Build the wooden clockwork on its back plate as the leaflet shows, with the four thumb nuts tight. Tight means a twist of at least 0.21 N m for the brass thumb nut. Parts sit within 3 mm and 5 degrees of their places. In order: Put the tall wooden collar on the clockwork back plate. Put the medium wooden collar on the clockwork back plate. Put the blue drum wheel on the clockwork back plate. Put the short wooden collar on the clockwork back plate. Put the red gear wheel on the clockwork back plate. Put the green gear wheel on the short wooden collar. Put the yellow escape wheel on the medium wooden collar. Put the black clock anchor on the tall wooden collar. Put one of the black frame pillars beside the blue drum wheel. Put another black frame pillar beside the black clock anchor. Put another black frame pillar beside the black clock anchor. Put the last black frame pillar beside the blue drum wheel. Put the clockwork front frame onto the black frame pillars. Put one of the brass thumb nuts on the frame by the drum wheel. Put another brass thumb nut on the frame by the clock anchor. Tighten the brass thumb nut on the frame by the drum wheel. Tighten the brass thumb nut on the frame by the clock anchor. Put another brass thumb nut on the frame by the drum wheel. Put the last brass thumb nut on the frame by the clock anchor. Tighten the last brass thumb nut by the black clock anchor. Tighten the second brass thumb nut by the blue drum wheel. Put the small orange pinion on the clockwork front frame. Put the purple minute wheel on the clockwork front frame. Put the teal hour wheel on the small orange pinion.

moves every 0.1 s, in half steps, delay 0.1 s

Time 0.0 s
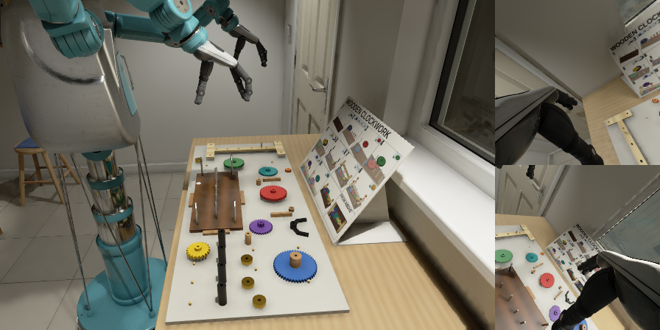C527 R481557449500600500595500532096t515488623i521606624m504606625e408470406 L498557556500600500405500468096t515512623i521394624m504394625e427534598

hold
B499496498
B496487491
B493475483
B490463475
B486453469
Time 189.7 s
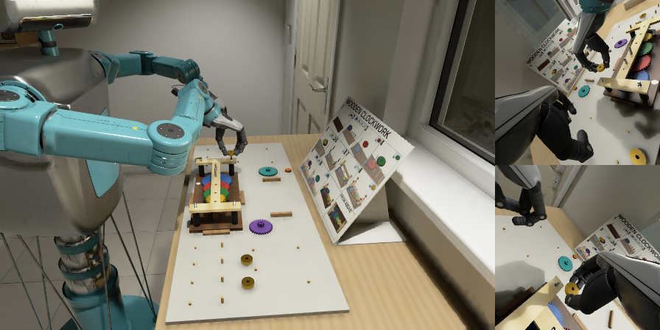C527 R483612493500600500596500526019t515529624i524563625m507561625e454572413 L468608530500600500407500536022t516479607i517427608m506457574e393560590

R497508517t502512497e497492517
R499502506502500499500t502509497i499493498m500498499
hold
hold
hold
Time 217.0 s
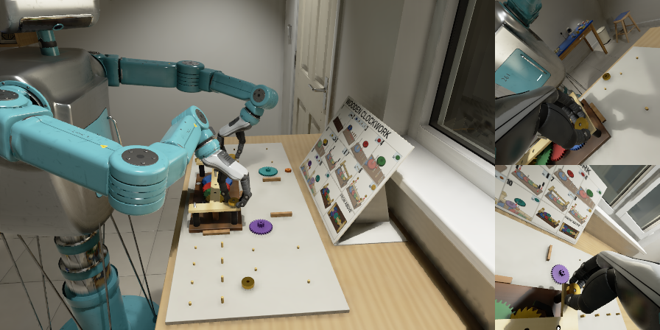C527 R488618430500600500589500455019t515528624i523561625m506563626e451569369 L483618497500600500600500503019t516472624i524438625m506437625e449561529

hold
R499498498500494500500t499508498i500496499m500495498 L499500498500496500500t500492498i499505499m500504499
R499498498500488500500t500501500i500499500m500499500 L499500498500490500500t500499500i500501500m500501500
R499498498498478501500t500499500i500501500m500501500 L499498498500480500500t500501500i500499500m500499500
R499500498498462501500t499499500i499502500m500502500e489484468 L500500500500464500500t500501500i500498500m500498500
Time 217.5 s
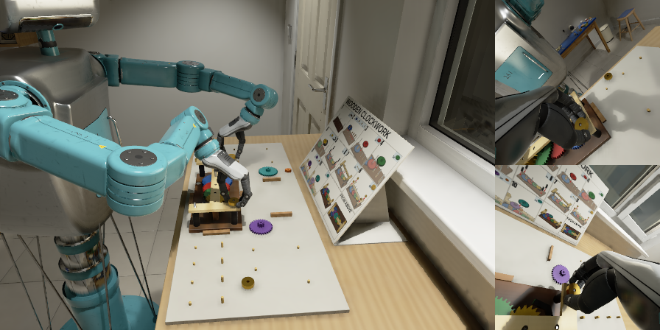C527 R488618430500600500592500460021t516527625i524562626m506564626e451569368 L483618497500600500600500509021t515473624i524438626m506436625e449561530

R499500498500432500500t499498500i499502500m500502500 L500500500500434500500t501501500i500497500m500498500
R498500501500406500500t499498500i500502500m500503500 L500500500500410500500t501502500i500497500m500497500e476506576
R498500501500394500500t499493499i500510499m500508499 L500500500500398500500t500506500i500491500m500493500
R498498501501392502500t500494500i500511499 L501500502500396500500m500494500
R500498500503396500500t500497500i500507500e471464452 L500500503497402500500i499495500e450502592
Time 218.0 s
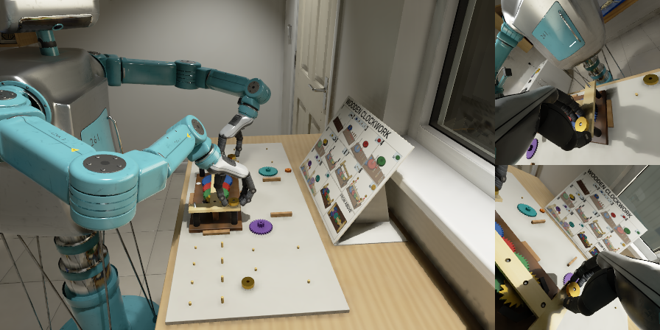C527 R487619430499600498595501532033t515522624i523569625m506570625e444564354 L483619497500600501568499573032t515477624i524430626m506430625e444563545

R500498500503404500500i500501500m500501500e488444477 L498500501497410500500t500501500
R502498499502414499500e499444491 L500500500498416501500
R504496499503420498500 L500500500498422501500
R504498499503424500500 L498500501499426498500
R503498500501426502500 L500498500499426498500
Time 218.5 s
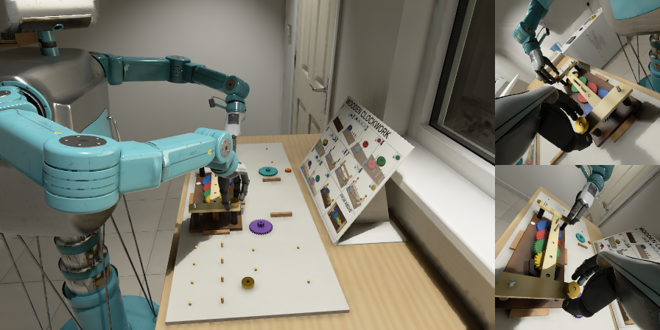C527 R487618429500600499534501594038t515520625i523573625m506573625e442555349 L483618497500600501488499599037t515479624i523427626m506428625e430561568

R500500503502422499500 L500500500500426500500
R500500503502420499500 L498502501500424500500e479474522
R500500500500422500500 L498500501498424501500
R500498500500424500500 L499498498497424500500e492504506
R500500500500420500500 L500500500500422500500
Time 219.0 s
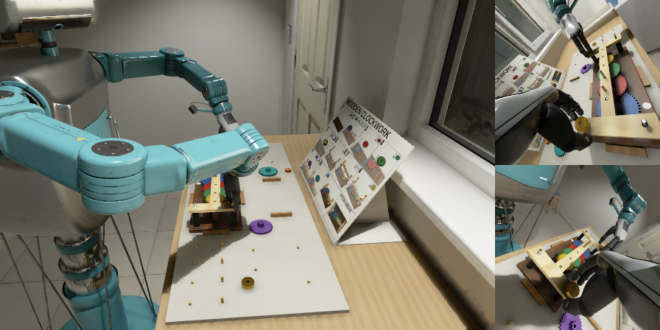C527 R487618430500600500470500595038t515520625i523573625m506573625e447560357 L483618497499600501432499573037t515479624i523427626m506428625e426557573

R501502502500412500500e536500585 L502500499500412500500
R501502502497402500500 L503500500499404498500
R502500499499396498500 L503500500500398497500
R500500500499394498500 L502500499502396499500e555520436
R502500499496394498500 L502500499500394500500
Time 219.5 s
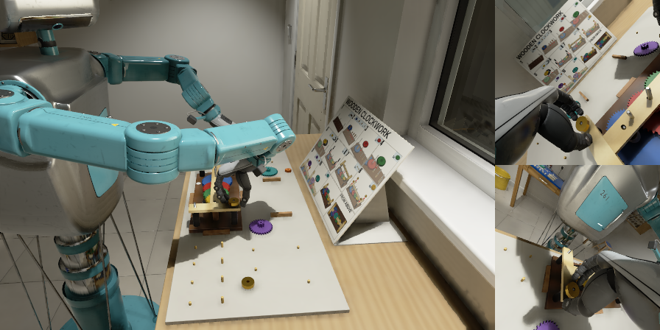C527 R487618430500600501407499538038t515520625i523573625m506573625e456561380 L483619497500600500400500496037t515479624i523427626m506428625e430562567

R502500499496404498500e508484576 L500498500502404499500
R502500499497442500500 L498500501503442500500
hold
R500500500499496498500
L499500498501500502500
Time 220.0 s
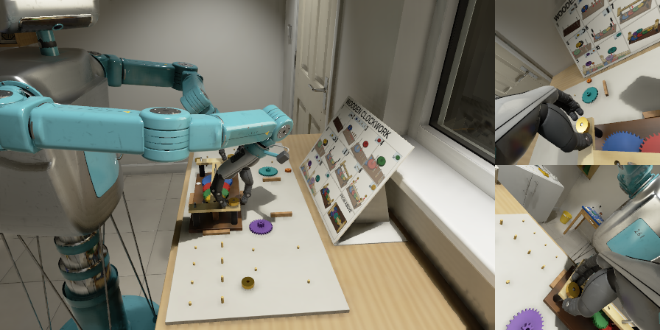C527 R487618430499600500402499483038t515520625i523573625m506573625e458559395 L483618497500600500417500444037t515479624i523427626m506428625e440566553

hold
hold
R502502499t500504500i500497500m500497500 L500502500t500496500i500504500m500503500
R502502499t500506500i500496500m500496500 Lt500495500i500506500m500505500
R502502499500502500500i500496500m500496500 Lt500495500
Rt500505500i500496500m500496500 L500500500500502500500t500496500i500506500m500505500
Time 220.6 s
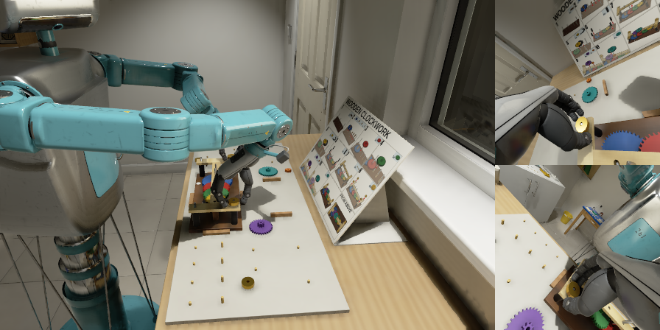C527 R487618430500600500402500483030t515525625i523570625m506570625e458559395 L483618497500600500417500444029t515475624i523432626m506431625e440566553

R500500500500504500500t500505500i500496500m500496500 L500500500500504500500t500496500i500506500m500505500
R500500500500508500500t500505500i500496500m500496500 L500500500500508500500t500496500i500506500m500505500
R500500500500520500500t500502500i500496500m500496500 L500500500500520500500t500501500i500501500m500505500
R500500500500536500500t500502499i500499500m500499500 L500502500500536500500i500500499m500505500
R500500500500562500500t501508498i500497499m500497499 L500502500500562500500t500495499i500505499m500501499e471482548
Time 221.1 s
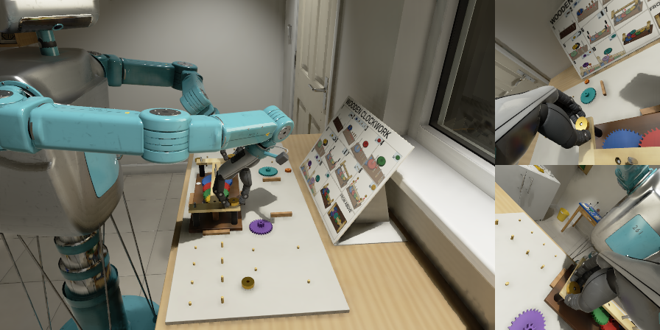C527 R487618430500600500400500494022t515529625i524566626m506565625e458560393 L483618497500600500411500454022t515474625i524435626m506438626e438566557

R499500498500584500500t502515496i499495498m500495498 L499500498498586501500t501488497i499508498m500503498
R499500498500594500500t503516495i499493498m500494497e486504412 L499500498498596501500t501487497i499509498m500503498
R499500498500596500500t503516495i499492498m500493497 L497500500498598501500t501487497m500505498
R499498498502594499500 L497500500500596500500t501486496i498510497e461476542
R499498498503592500500m500494498 L497500500498594501500t502485496i498511497m500507497e477464526
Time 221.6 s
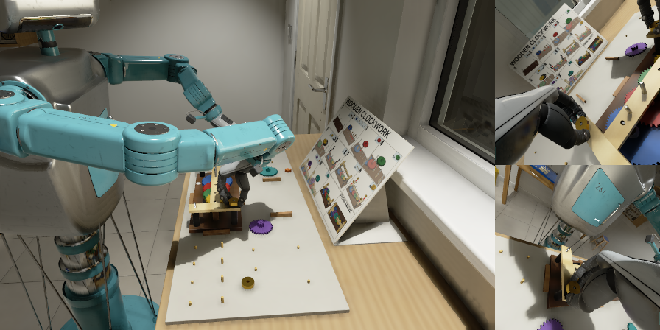C527 R488619430500600499420501561019t514531624i524565625m506564625e455561376 L483619497499600501403499525019t515471624i524436626m506438625e429561570

R497498500503584500500t504515496 L497500500498584501500e494452509
R497498500501574502500 L497500500498574501500e507458495
R497498500500570500500 L498500501500570500500
R498500501502572499500e471480449 L500500500500572500500
R498500501502572499500 L500500500500576500500
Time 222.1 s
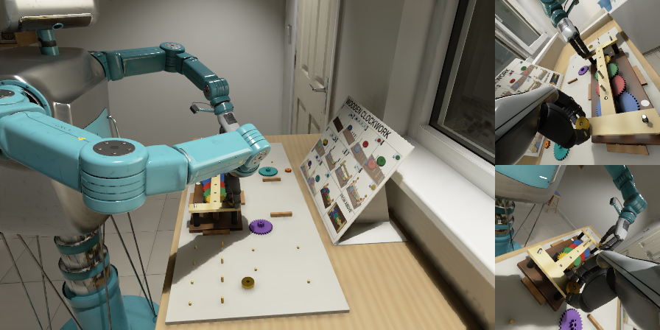C527 R488619429500600499491501600019t515531624i524565625m506564625e445559354 L483619497500600501453500588019t515471624i524436626m506438625e428554571

R498498501502572499500 L498498501498576501500
R498498501502572499500 L498498501500574500500
R497500500501572502500 L497500500500574500500
R497500500501572502500 L499500498500574500500e540508449
R498500501500572500500 L500498500500574500500
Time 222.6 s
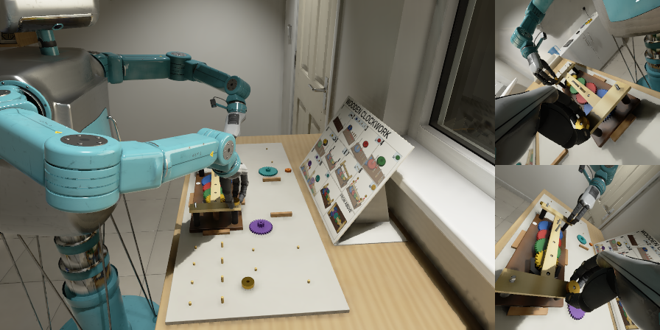C527 R488619429500600499549501587019t515531624i524566625m506564625e441553348 L483619497500600500513500599019t515471624i524436626m506439625e434560563

R498498501500576500500 L500498500502578499500i498511496m500505498
R498500501500586500500 L500500500502586499500
R500500500500594500500 L500500500502594499500e542494411
R501498502500598500500 L501498502502598499500
R503498500500598500500 L501498502502598499500
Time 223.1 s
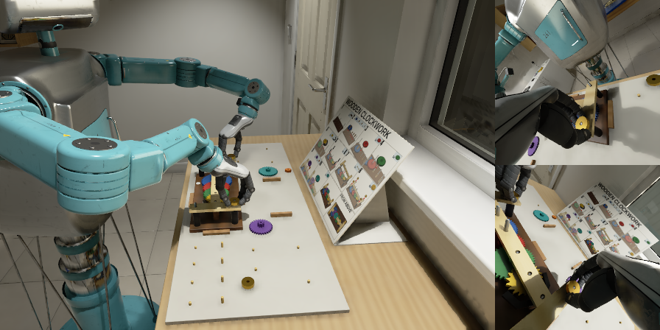C527 R487619430499600500595501530019t515531624i524566625m506564625e444557352 L483619497500600500579500561019t515471624i524436626m506439625e445561544

R502498499499598498500 L500500500502598499500e520488424
R499498498497586500500 L500498500502586499500
R500498500497550500500 L501498502502548499500
R502498499
L500498500500502500500
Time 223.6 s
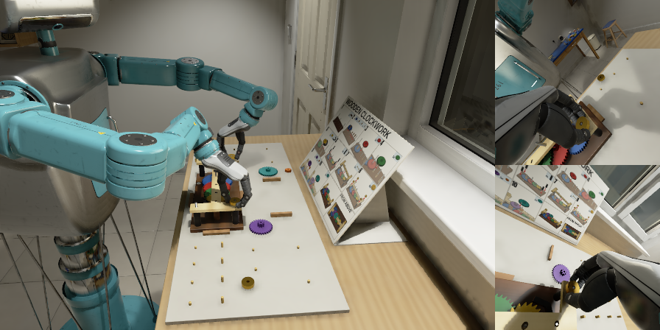C527 R487619430500600501590500457019t516531624i524566625m506564625e452562369 L483619497500600500600500490019t515471624i524436626m506439625e450559527

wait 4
L501498502
L501496502
hold
hold
R500498497500496500500t502510497i499494498m500497499 L501498502502496499500t501490497i499508498m500503499
R502498499500490500500t500502500i500499500m500499500 L501498502502490499500t500498500i500502500m500501500
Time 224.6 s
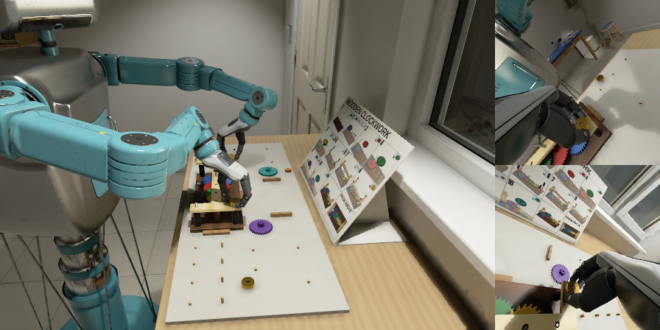C527 R487619430500600500590500456019t516531624i524565625m506563625e452562369 L483619497500600500599500490019t515471624i524436626m506439625e450559527

R502498499498480501500t500499500i500501500m500501500e496488484 L501496502500478500500t500501500i500499500m500499500
R501498502498464501500t500499500i500502500m500502500 L501496502500462500500t500501500i500499500m500499500
R501500502500432500500t500499500i500502500m500503500 L498498501500434500500t501502499i499498499m500498499
R500502500501404502500t500499500i500503500m500503500e462482424 L500500500500408500500t501502500i500497500e480504571
R499500498500394500500t499493499i500506500m500507500 L500500500500394500500t501506500i500493500m500492500
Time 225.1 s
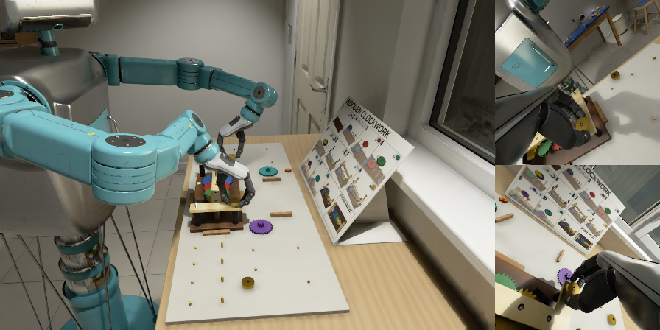C527 R488619430500600500600500495025t516527625i524568625m506566625e450560362 L483618497501600501596499529024t515474624i524434626m506436625e449560533

R497498500500394500500t499491499 L500500500498392501500t500507500i500493500m500491500
R497502500501404502500t499494499i500503500e474466460 L498500501498404501500t500504500e456500590
R500500500501416502500t499498500e491444487 L498500501497418500500m500497500
R500498500503424500500e501438504 L500500500497424500500
R502498499503432500500 L500502500497430500500
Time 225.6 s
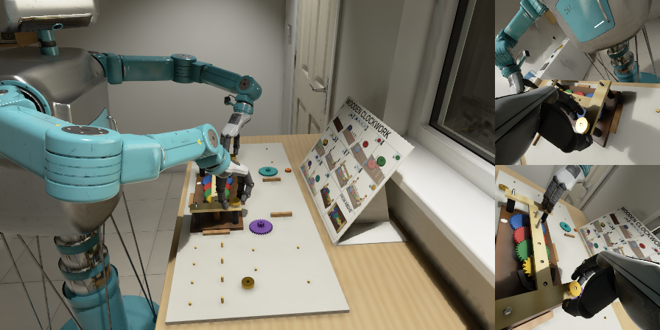C527 R487619430499600499562501579038t515520624i524573625m506573625e442547350 L483618498500600501532499595038t515480624i524427626m506427625e437559559

R504498499500436500500t500501500 L499500498497434500500i500501500m500501500
R502502499500436500500e511520512 L499500498500436500500
R500500500500434500500 L500500500500434500500e473474534
R500500500500430500500 L498500501500430500500
R500498503501426502500 L498498501500428500500e479458522
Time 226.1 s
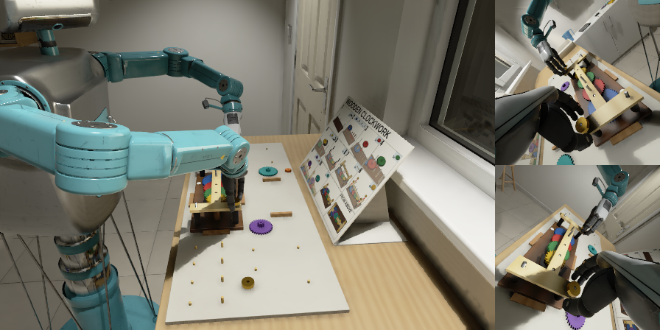C527 R488618430500600499505501600037t515521624i524573625m506573625e445552353 L483618498500600501469499595037t515480624i524428626m506427625e429554570

R498500501501428502500 L500500500498432501500
R500500500502434499500 L500500500497434500500e493466505
R502502499499436498500 L499500498499436498500
R500502500499432498500e527504562 L499500498500432500500
R501500502500424500500 L500500500500422500500
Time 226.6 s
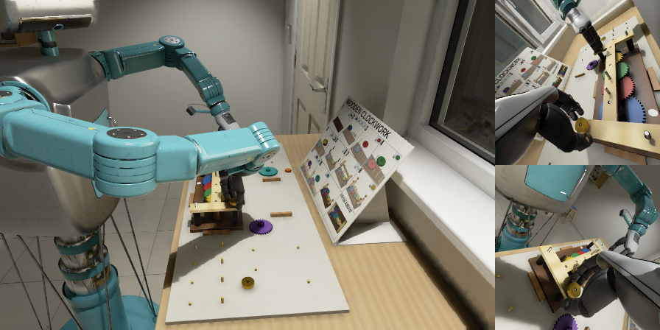C527 R488618430500600500450500586037t515521624i524573625m506573625e451557363 L483618497500600501424499565037t515480624i524428626m506427625e427547571

R501500502500416500500 L503498500499414498500
R500502500497406500500 L503500500499406498500e536514464
R500502500497398500500e519494602 L503500500500396500500
R500500500499394498500 L502498499500392500500
R502498499499394498500 L500498500502394499500
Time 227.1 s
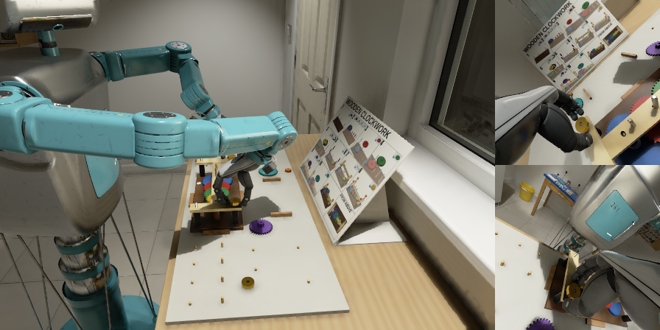C527 R487619430499600501402499519037t515521624i524573625m506573625e458558386 L483618497500600499401500484037t515480624i524428626m506427625e435551564

R502500499497428500500 L499500498503426500500
R502500499496470498500
L500500500501494502500
R500500500
hold
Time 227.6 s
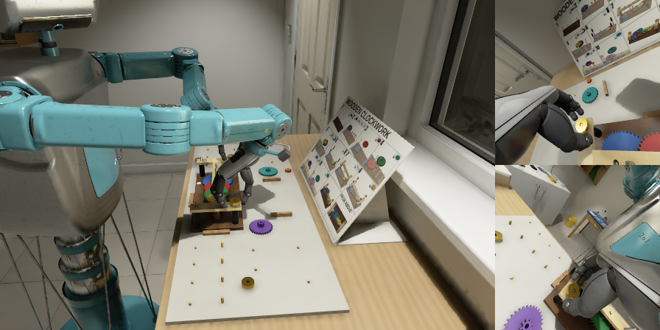C527 R488618430500600499403500476037t515521624i524573625m506573625e458557397 L483618497500600500417500444037t515480624i524428626m506427625e442554552

hold
L500502500
L500504500
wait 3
Rt500504500i500495500m500496500 Lt500496500i500505500m500504500
Rt500505500 Lt500495500i500506500
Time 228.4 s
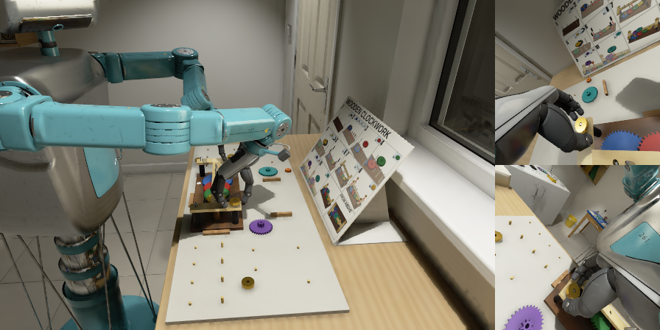C527 R488618430500600499403500476037t515521624i524573625m506573625e458557397 L483619497500600500417500444037t515480624i524428626m506428625e442555552

R500502500i500495500m500496500 Lt500495500i500506500m500504500
R498502501500502500500t500504500i500495500m500496500 L498500501500502500500t500496500i500506500m500504500
R498500501500504500500t500499500i500495500m500496500 L498500501500504500500t500496500i500506500m500504500
R500500500500508500500i500494500m500496500 L500500500500508500500t500496500i499502500m500504500
R500500500500520500500i499494500m500496500 L499500498500520500500t500496500m500504500e492490513
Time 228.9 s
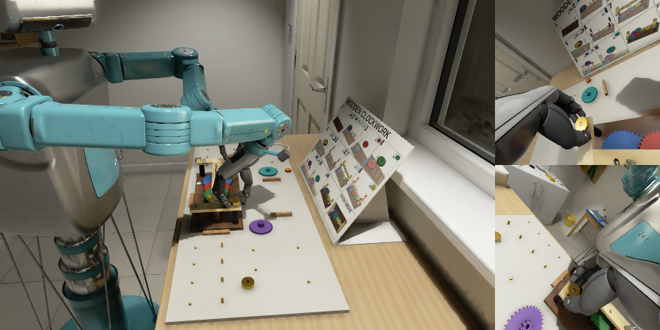C527 R488619430500600499402500479025t515524624i524563626m506565625e458557397 L483619498500600500415500447022t515473624i524436626m506435625e442554553

R500500500502536499500i499494500m500496500 L499500498500536500500t500499500i499503499m501500500
R500500500502562499500i500499500m500495500e499498457 L499500498500562500500t500494498i499507498m500502499
R500500500500586500500t500503500i500497499m500499500 L500500500500586500500t500490497i499509498m500505498
R503500500500596500500t501509498i499495498m500497498 L500500500498596501500t500488497i499509498m500506498e449486566
R503500500502598499500t501515497i498492498m499494497e483500404 L500500500498596501500t500487496i499509497m500506497
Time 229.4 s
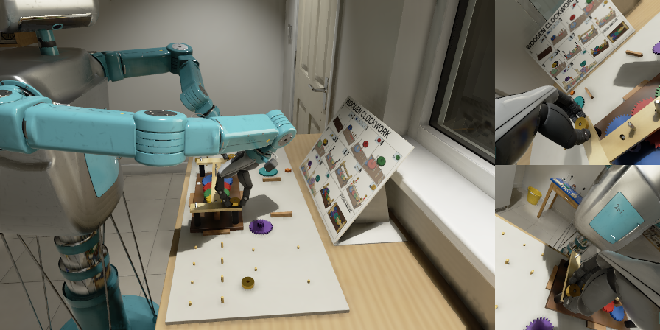C527 R487619430500600499408501540021t515526624i524560626m507564626e457558383 L483619497499600501400499506019t516471624i524437626m506436625e433551565

R503498500502592499500t501514496i498492497m499492496 L498500501498592501500t500486496i499509497m500507497
R502498499503586500500 L498500501498586501500e476470522
R502498499503578500500t501512497m500492497e474490425 L501500502497578500500
R502498499502568499500 L501498502499568498500
R502498499502564499500 L503498500500562500500
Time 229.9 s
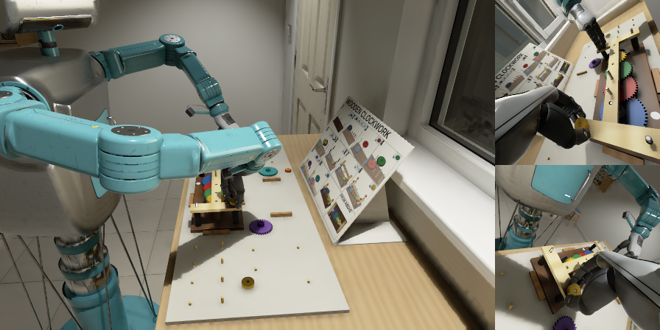C527 R487619430500600499456500590019t515528624i524559625m506563625e452557365 L483619497499600500428499570019t516471624i524438625m507436625e428546571

R502498499502564499500 L504500502500562500500e510506490
R502498496500566500500 L503498500500566500500
R502498496500568500500 L503498500498568501500
R503498498499568498500e483450476 L503498500498566501500
R502498496499562498500 L500498500498562501500
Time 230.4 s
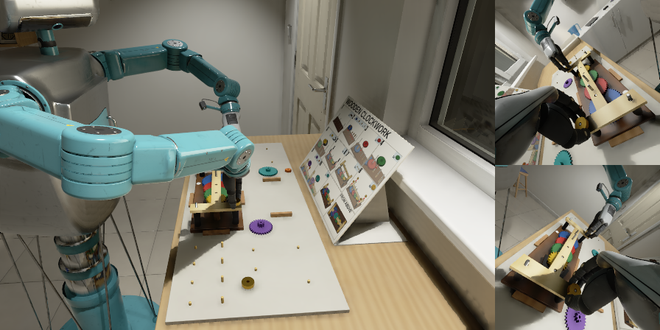C527 R487619430499600499521501598019t515528624i524560625m506564625e444549352 L483619497500600500486500599019t516471624i525438625m507436625e431552567

R502498496500558497500 L500498500500560500500
R499500496500558500500e494466499 L500498500500560500500
R498498497500558500500e494500492 L500498500500560500500
R499500498499560498500e494540485 L500498500500560500500
R500500497499566498500e497558490 L500500500500562500500
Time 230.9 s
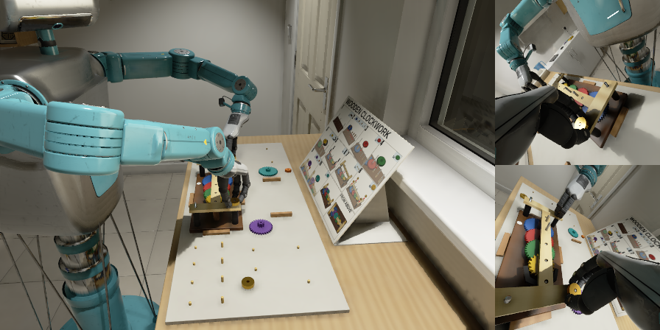C527 R487619430499600500565501576019t515528624i524560625m506564625e443543351 L483619497500600500536500593019t515470624i524438625m507435625e437556559

R502498496499578498500 L500498500500576500500
R502498496499592498500 L500498500502590499500e543500415
R502498496499598498500 L500498500502596499500
R500498497499598498500 L500498500502598499500
R500498497499598498500e539512578 L499498498503598500500e522492418
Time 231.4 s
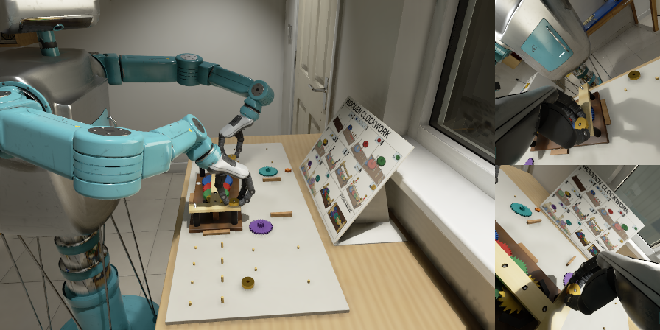C527 R488619430499600500600501508019t516528624i524560625m506563625e447554356 L483619497500600499591500541019t515470624i524438625m507435625e447558540

R499498498499592498500e535500580 L497498500503590500500
R499498498499558498500 L497498500500556500500
L499498498500520500500
hold
Rt499512496
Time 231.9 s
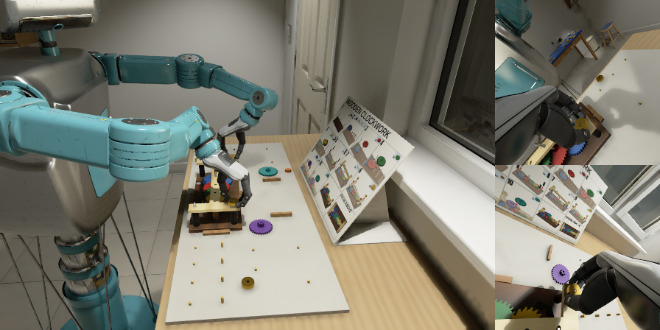C527 R488619430500600500590500456019t516528624i524559625m506563625e454555370 L483619497500600500599500489019t515471624i524438625m507436625e450556527

hold
hold
L497498500
hold
hold
R497498500500496500500t499510498i499494498m500495498 L497498500500498500500t501489497i499505499m499505498
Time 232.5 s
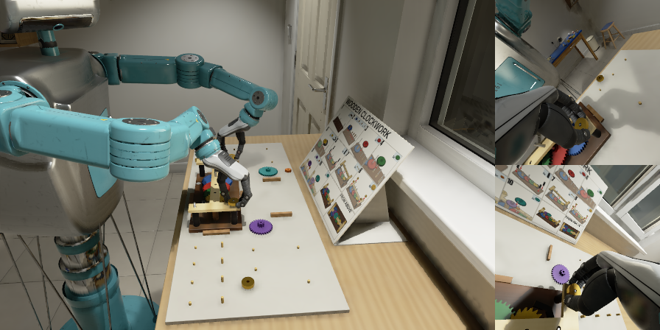C527 R488619430500600500590500456019t515527624i524559625m506563625e454555370 L483619497500600500599500490019t515471624i524439625m507436625e450556527

R497498500500490500500t500503499i500498499m500498499 L499498498500492500500t500496499i500502499m500502499
R497498500500478500500t500499500i500501500m500501500 L499498498500478500500t500501500i500499500m500499500
R497498500500460500500t500499500i500501500m500501500 L499498498500462500500t500501500i500499500m500499500
R499498498500430500500t499498500i500501500m500502500e475482444 L499498498500434500500t500502500i500498500m500498500
R499500498500404500500t499497500i500501500m500502500 L499498498500406500500t500502500i500497500m500497500
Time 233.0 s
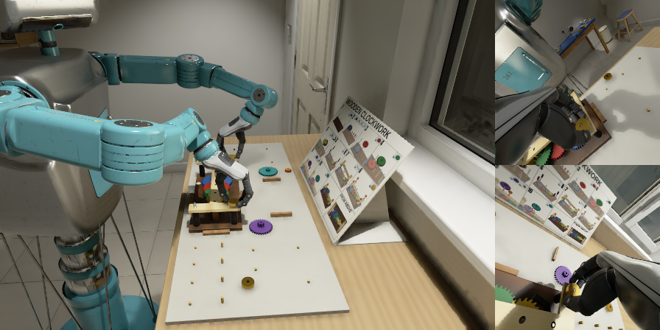C527 R488619430500600500597500477022t516526624i524562626m507564625e452555366 L483618497500600500599500512023t515474624i525437626m506435625e450557529

R498500501500394500500t499494500i500507500m500507500 L500500500500394500500t500505500i500493500m500494500e470498593
R497500502501392502500t500493500i500512499m500508500 L501500502500394500500t501507500i499491500m500494500
R498498501501404502500t500496500i499511499m500506500e472470461 L500498503498408501500t501505500
R500498500503420500500t500500501i499505500 L498500501497422500500t500501500i499497500
R502498499502428499500 L500500500499428498500e462490564
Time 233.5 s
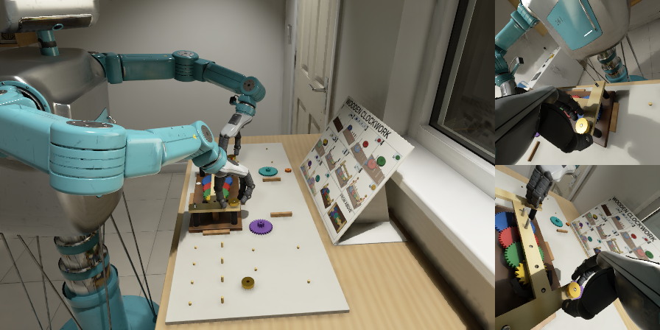C527 R487619430499600499578501563040t515519624i524574625m507573625e443549351 L483618497500600501552500586038t515480624i524427626m506428625e442557551

R503498498502434499500i500498501 L500500500499432498500
R503498498500438500500t500501500e505496507 L500500500498436501500
R501500502500438500500 L500500500498438501500
R500500503500436500500e512526513 L500500500499438498500e472472533
R500500500501434502500 L500500500500436500500e476456525
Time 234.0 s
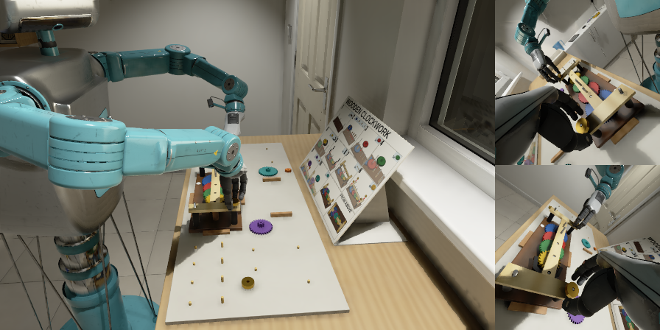C527 R488619430500600499528501596037t515520625i524573626m507573625e443547351 L483618497500600500492500600037t515479624i524427626m506427625e433553565

R500500500501432502500 L500500503500434500500
R498500501500432500500 L500500500500434500500
R498500501500438500500 L499500498500440500500
R500500500500444500500 L499500498498444501500e496482501
R500502500500446500500 L497500500498446501500e493516510
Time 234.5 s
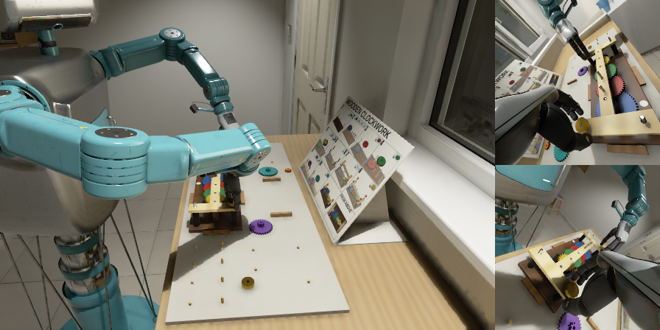C527 R487618430500600500464500593037t515521625i524572626m507573625e449556361 L483618497499600500435499576037t515479624i524427626m506427625e429540569

R500502500499440498500 L498502501500438500500e493544515
R501500502499422498500e529502575 L503500500502420499500e504554502
R501500502500404500500 L504498502500402497500
R501498502498396501500 L504496499500394497500
R500500500497392500500e519496605 L503500500499392498500e554516434
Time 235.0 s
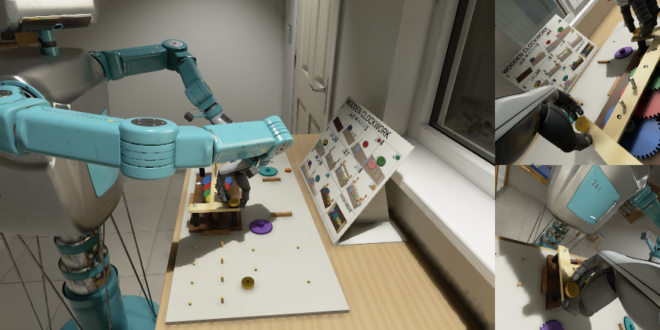C527 R487618430500600501409499542037t515521625i524572626m507573625e457558382 L483618497499600500400499508037t515479624i524427626m506427625e433551566

R502502499499392498500 L502500499500390500500
R502500499499402498500 L500500500503400500500e553504420
R500500500497440500500 L499500498503440500500
hold
hold
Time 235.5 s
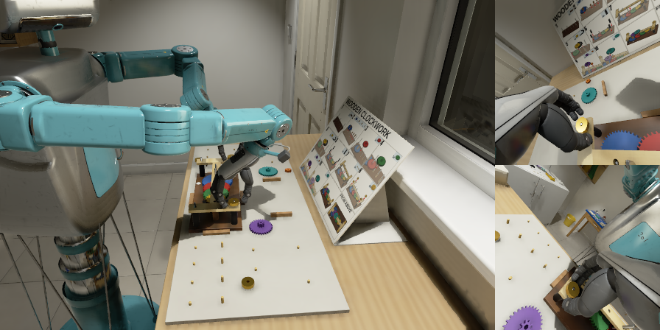C527 R487618430499600500403499476037t515521625i524572626m507573625e458557397 L483618497500600499417500444037t515479624i524427626m506427625e442553552

R502500499499500498500
hold
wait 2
L501502502
hold
hold
